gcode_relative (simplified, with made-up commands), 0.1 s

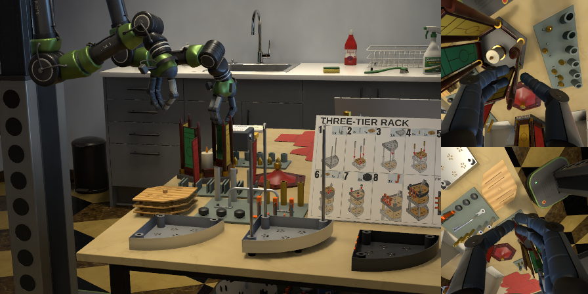R 458 -235 297, -8 2 -100, -90 43 8, 0, tips 0 -9 142, 12 9 145, -12 9 145. L 518 158 181, -6 -12 -99, 50 86 -13, 18, tips 0 18 145, 12 -17 146, -12 -17 146. Base. Camera 1209 -2120 639, -29 93 -22, 96 29 -2

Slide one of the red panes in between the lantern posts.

T1 G91 G1 X6.4 Y18.0 Z-13.0 A0.0 B0.4 C3.6 S7.3
T1 M100 (thumb) 0.0 -10.1 5.3
T1 M100 (index) 0.0 8.3 3.7
T1 M100 (middle) 0.0 8.3 3.7
T2 G91 G1 X-1.9 Y4.0 Z10.8 A0.0 B0.0 C0.0 S17.9
